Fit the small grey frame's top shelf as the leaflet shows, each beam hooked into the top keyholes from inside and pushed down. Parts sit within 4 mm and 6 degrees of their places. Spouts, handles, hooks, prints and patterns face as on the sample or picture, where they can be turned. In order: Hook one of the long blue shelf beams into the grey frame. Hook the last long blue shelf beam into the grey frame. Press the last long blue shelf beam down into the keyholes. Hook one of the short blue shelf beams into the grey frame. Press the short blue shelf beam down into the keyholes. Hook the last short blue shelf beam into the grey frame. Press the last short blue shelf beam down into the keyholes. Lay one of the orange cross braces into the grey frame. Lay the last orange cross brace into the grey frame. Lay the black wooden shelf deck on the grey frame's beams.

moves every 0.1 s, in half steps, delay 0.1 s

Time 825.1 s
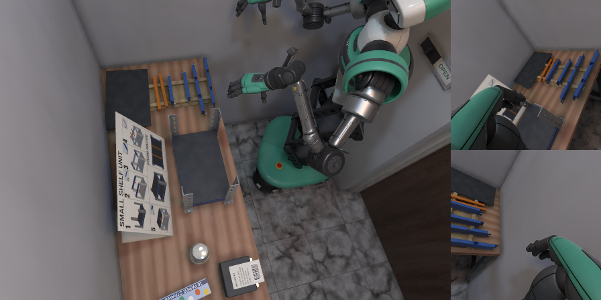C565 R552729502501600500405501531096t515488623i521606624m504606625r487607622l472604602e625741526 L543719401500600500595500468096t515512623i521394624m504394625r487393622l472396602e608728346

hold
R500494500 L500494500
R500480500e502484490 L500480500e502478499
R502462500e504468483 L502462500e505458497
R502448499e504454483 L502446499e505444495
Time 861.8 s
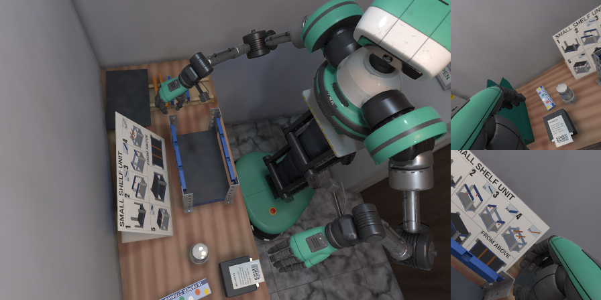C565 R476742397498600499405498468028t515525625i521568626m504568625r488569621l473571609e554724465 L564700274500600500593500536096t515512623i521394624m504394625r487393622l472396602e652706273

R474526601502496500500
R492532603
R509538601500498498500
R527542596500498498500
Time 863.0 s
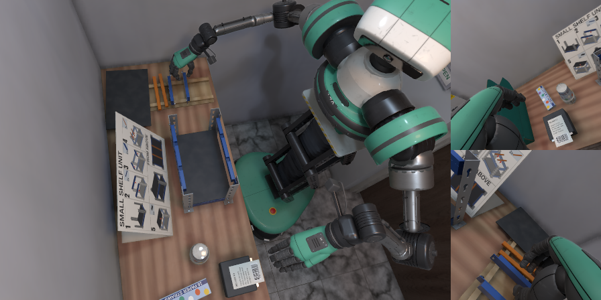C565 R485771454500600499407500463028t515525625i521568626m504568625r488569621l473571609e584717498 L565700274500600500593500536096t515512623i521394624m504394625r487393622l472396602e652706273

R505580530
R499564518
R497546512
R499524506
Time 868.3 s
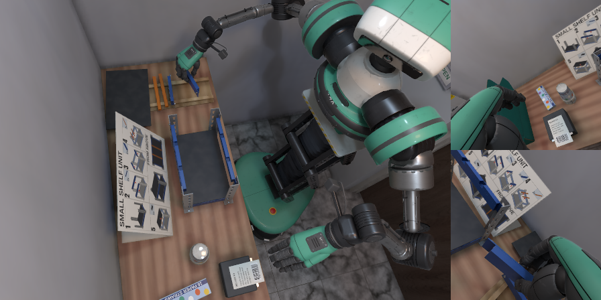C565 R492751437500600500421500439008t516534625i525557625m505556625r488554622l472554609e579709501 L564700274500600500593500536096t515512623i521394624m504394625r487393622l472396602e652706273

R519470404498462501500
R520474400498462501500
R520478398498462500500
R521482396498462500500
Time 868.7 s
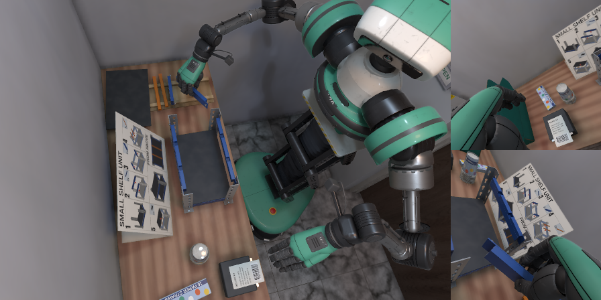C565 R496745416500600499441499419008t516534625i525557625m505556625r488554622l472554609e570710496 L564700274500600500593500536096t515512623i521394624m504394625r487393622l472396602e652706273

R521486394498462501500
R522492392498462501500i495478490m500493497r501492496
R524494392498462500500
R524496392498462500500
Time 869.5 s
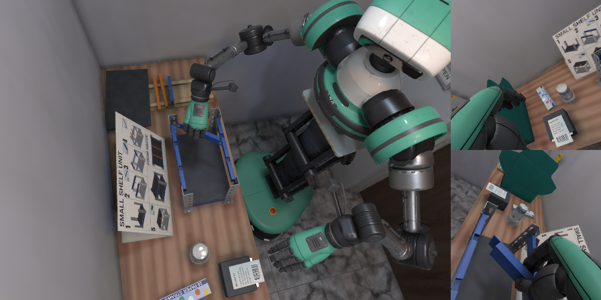C565 R505743370500600497494498400007t516535624i518559626m504556625r488552621l472554609e550719464 L564700274500600500593500536096t515512623i521394624m504394625r487393622l472396602e652706273

R524498391498464500500
R524498391498464501500t500535482i501476489
R522500392498464501500
R521502402498466501500
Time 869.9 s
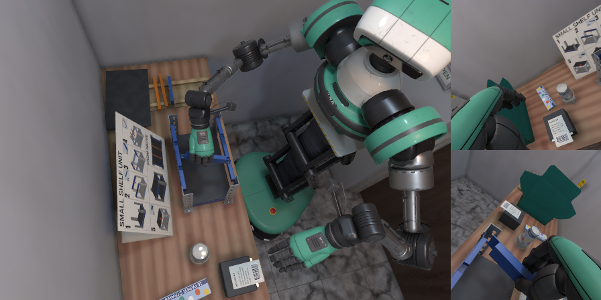C565 R510743347501600497521497402008t516535624i521559626m504556625r488553621l472554609e544718443 L564700274500600500593500536096t515512623i521394624m504394625r487393622l472396602e652706273

R518504416498470501500
R513514441498480500500
R509520465500488500500
R503516486
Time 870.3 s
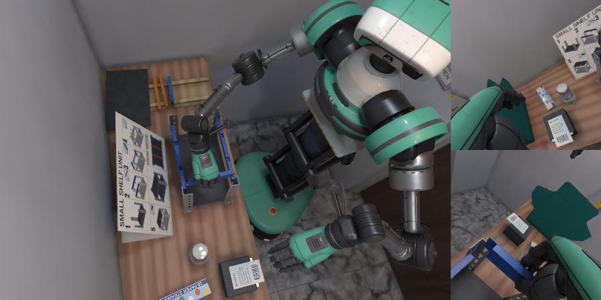C565 R514745331502600497539496408008t516535624i523558626m505556625r488554622l472554609e543713424 L564700273500600500593500536096t515512623i521394624m504394625r487393622l472396602e652706273

hold
hold
hold
R504516501500504500500
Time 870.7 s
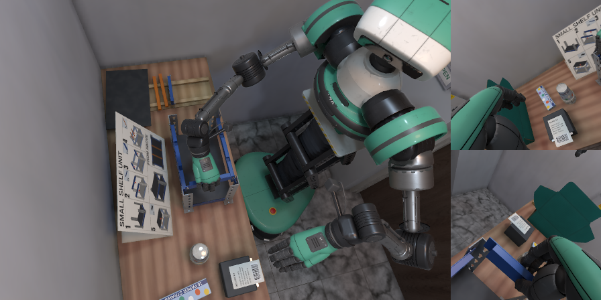C565 R514746330502600497540496409008t516535624i523558626m505556625r488554622l472554609e543712422 L564700274500600500593500536096t515512623i521394624m504394625r487393622l472396602e652706273

R506536500502508500500
R504554499
R502560500
R502552500
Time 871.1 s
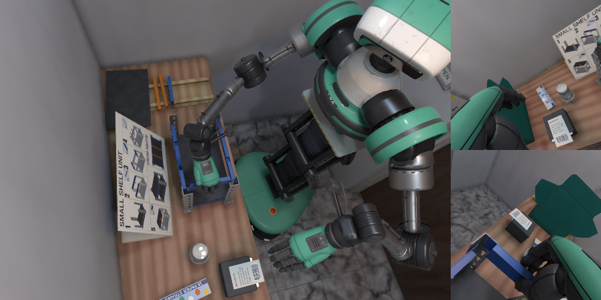C565 R514755330501600498537497407008t516535624i523558626m505556625r488554622l472554609e545715423 L564700274500600500593500536096t515512623i521394624m504394625r487393622l472396602e652706273

R501534496
R501516494
R502506492
R502500492t500535482i496476488r501492496
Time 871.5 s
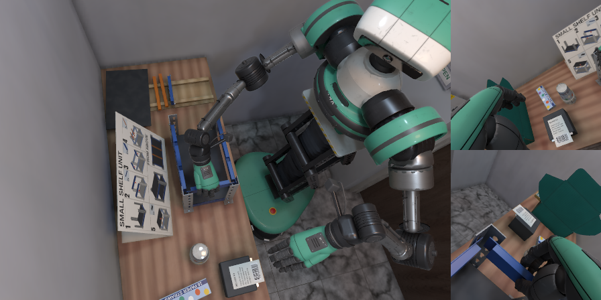C565 R515761329502600498537497407008t516535624i523558626m505556625r488554622l472554609e547717422 L564700274500600500593500536096t515512623i521394624m504394625r487393622l472396602e652706273

R502498490
R503498488502502500500
R503498486
R504498483r500494497
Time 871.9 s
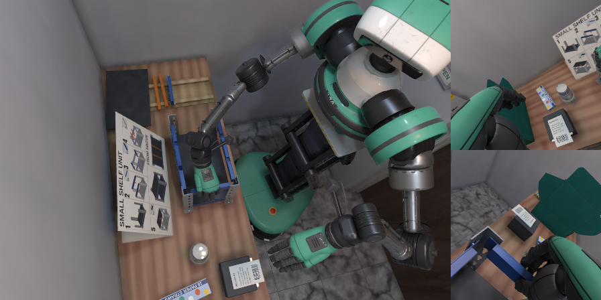C565 R515762327501600499536498407008t516534624i523557625m505556625r488553621l472554609e547717420 L564700274500600500593500536096t515512623i521394624m504394625r487393622l472396602e652706273

R506498477t500537482i497477489m500495498
R507498471504498501500
R508496467507498504500i498481491m500498499r501497499
Rt504541480i499483492m500494497r500499500
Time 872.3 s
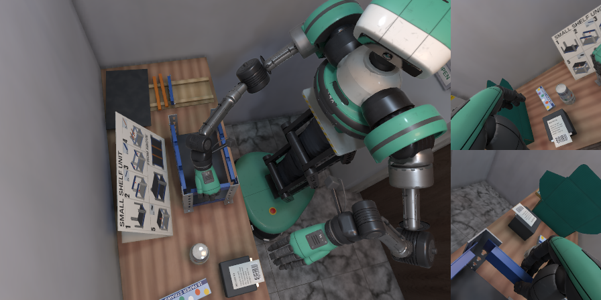C565 R516762326501600502536502407008t516530625i520554624m505553624r488550620l472554609e547715417 L564700275500600500594500535096t515512623i521394624m504394625r487393622l472396602e652706273

R505496472
Rt504543480r500499500
Ri496486493m500497498
hold
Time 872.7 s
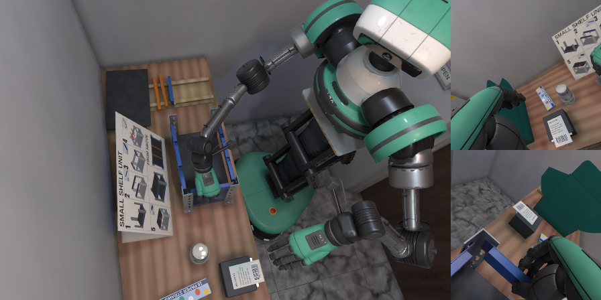C565 R515762326499600504536504407008t519528626i524552624m504550622r488549620l472554609e547714415 L564700275500600500593500536096t515512623i521394624m504394625r487393622l472396602e652706273

R504498485498500500500r500499500
R501502490500502500500i500486493
R502502484506502501500
R505502474510500502500i501485493r500498499
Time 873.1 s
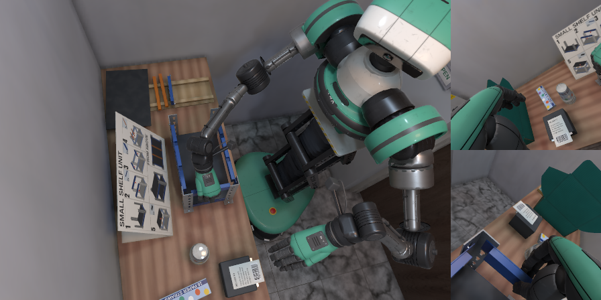C565 R516762325499600505536505407008t517529625i519552624m504551623r488549620l472554609e547714415 L565700274500600500593500536096t515512623i521394624m504394625r487393622l472396602e652706273

R507502471496500499500
R507500471480500497500r500499500
R508500467492498500500
R509502463510498502500t503545479r500501500e499472465
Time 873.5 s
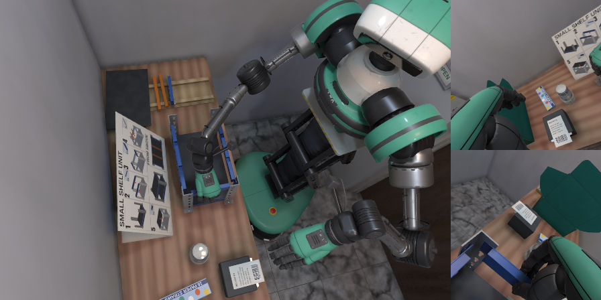C565 R516762325499600503535503406008t518527626i519550623m504550622r488548620l472554609e547714414 L564700275500600499594500535096t515512623i521394624m504394625r487393622l472396602e652706273

R507500473506500501500r500501500e491478487
R503498486490500498500
R502498490i500489494r500499500
R503498486
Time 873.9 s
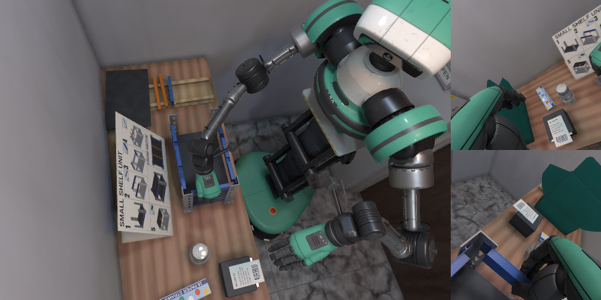C565 R516762325499600506535506407008t518527626i519550623m504549622r488549620l472554609e546711414 L565700274500600500593500536096t515512623i521394624m504394625r487393622l472396602e652706273

hold
Rr500501500
R504500483
R503504488503500503500
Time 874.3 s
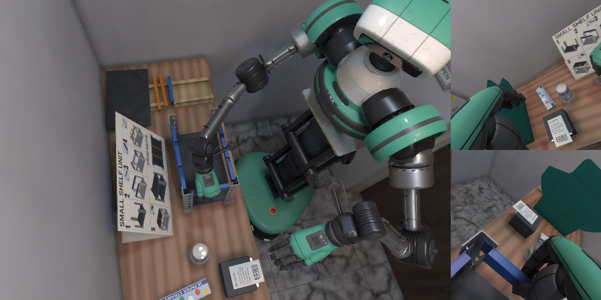C565 R516762325499600505535505407008t517527625i517550623m504550622r488549620l472554609e546712415 L565700275500600500593500536096t515512623i521394624m504394625r487393622l472396602e652706273

R502510492510500502500r500498499
R502518492514500503500
R502528492514500503500t503543480i503486493
R501534494510500502500r501499500
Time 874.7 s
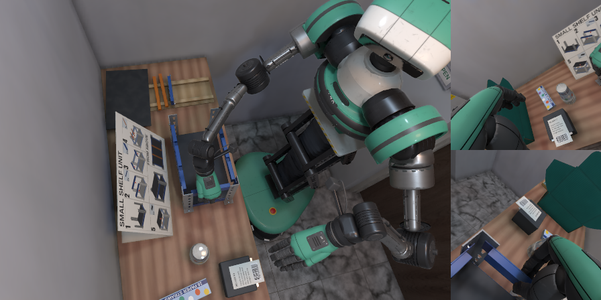C565 R516763325496599512535513407007t517529625i517551623m504550622r488548620l472554609e546711413 L565700274500600500593500536096t515512623i521394624m504394625r487393622l472396602e652706273

R501530494506500500500
R503530497
R502534499
hold
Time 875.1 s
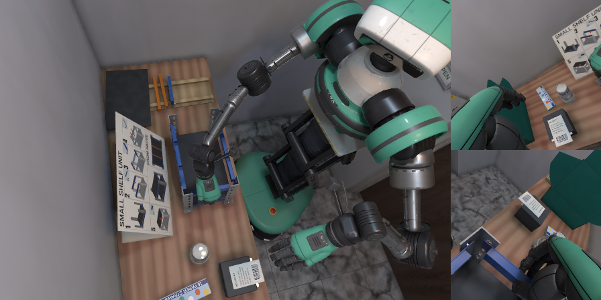C565 R515765325495599516535516408007t519529625i522551623m504550621r489548620l472554609e546709410 L565700274500600500593500536096t515512623i521394624m504394625r487393622l472396602e652706273

hold
hold
R502516500500500500500t500524493i499493498m500499500
R500502500t499500500i500499500m500499500
R500500500498500500500t500499500i500500499m500501500r500501500l500501500
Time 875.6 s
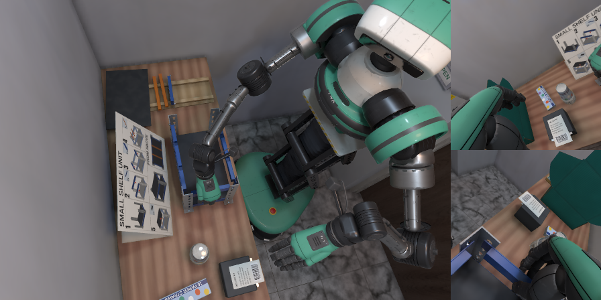C565 R515765325495599515535516408007t519529625i522552623m504551622r488549620l472554609e546710411 L565700274500600500593500536096t515512623i521394624m504394625r487393622l472396602e652706273

R500496500t500499499i500501499r500502500l500502500
R501476502t499500499i500503500m500503500r500503500l500503500
R498454501498502500500t499499499i500503500m500503500r500503500l500504500
R485448494492504498500t498496500i500511502m500511502r500511500l500509500
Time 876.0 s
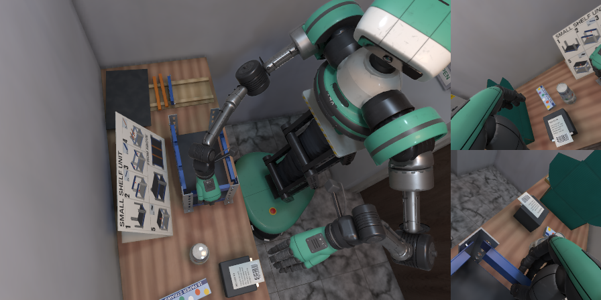C565 R515763325495599515535516408013t519525625i522553623m504552622r489550620l472556609e546710412 L564700273500600500593500536096t515512623i521394624m504394625r487393622l472396602e652706273

R471460486485508494500t497498500i500511502m500513503l500513500
R457478481477512492500t497500500i499509502m500511503r499513501
R454496480475514492500t498502500i499505501r499509501
R461502484479512495500t499503499l500502500
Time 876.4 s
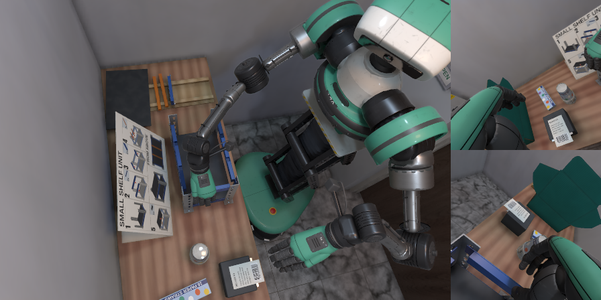C565 R510755322499600505530505405027t516523625i522565625m504565624r488562620l472568609e544707412 L565700274500600500593500536096t515512623i521394624m504394625r487393622l472396602e652706273

R472504487485508496500m500502500
R485512494490504498500i500501500
R497522497m500501500
R502532499e500502500
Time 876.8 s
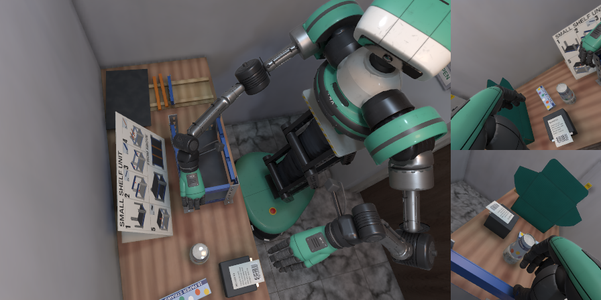C565 R504756319503600493523492403027t516526624i521567625m504568625r488568621l472570609e545707410 L564700274500600500593500536096t515512623i521394624m504394625r487393622l472396602e652706273

R502538500e498500500
R501550502e502504499
R500558500t499501501e507508496
R500558500e509512498
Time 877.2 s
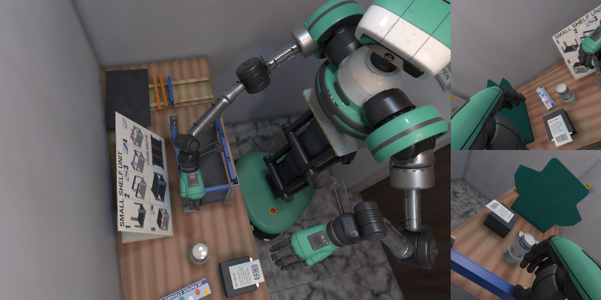C565 R504758319501600492523492403027t515525623i521568625m504568625r488568621l472570609e544705410 L565700275500600500593501536096t515512623i521394624m504394625r487393622l472396602e652706273

R498544500t501500502
R500518500
R500492498t500500502
R499488498t501499502
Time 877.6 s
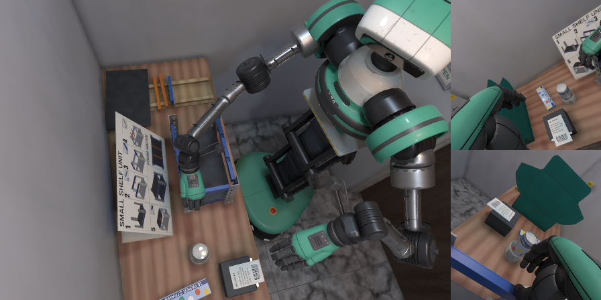C565 R504758319502600494523494403026t514527624i521568625m504568625r488568621l472570609e544705410 L565700274500600500593500536096t515512623i521394624m504394625r487393622l472396602e652706273

R500490500
Rt500500499
Rt500500499
hold
